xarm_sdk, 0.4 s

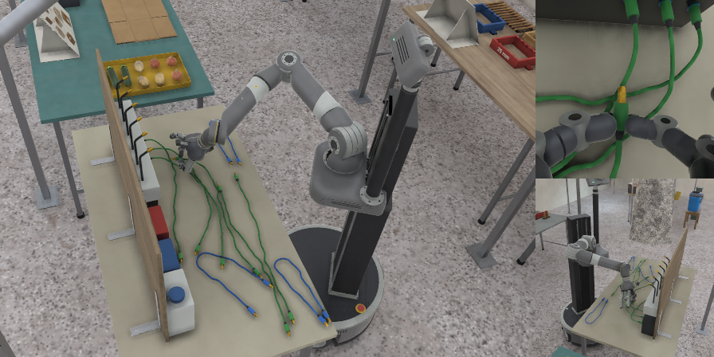R 705 2 869, 59 -15 -79, 27 -89 37, 7, tips 0 -20 158, 30 95 176, 0 10 161, -30 95 176. Base. Camera 231 1498 2454, 5 -68 -73, -98 -17 9
arm.set_servo_cartesian([705.2, 1.5, 869.2, 154.9, -29.2, 29.7])
arm.set_gripper_position(37)
arm.move_thumb(0.0, -19.8, 157.9)
arm.move_index(30.3, 94.6, 176.4)
arm.move_middle(0.0, 10.1, 161.0)
arm.move_ring(-30.3, 94.7, 176.2)
base.move(0.0, 0.0, 0.0)

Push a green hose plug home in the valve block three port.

arm.set_servo_cartesian([706.2, 35.3, 870.9, 148.4, -28.2, 45.7])
arm.set_gripper_position(0)
arm.move_thumb(0.0, 0.0, 145.0)
arm.move_index(30.3, 94.5, 176.5)
arm.move_middle(0.0, -20.0, 137.0)
arm.move_ring(-30.3, 94.2, 175.9)
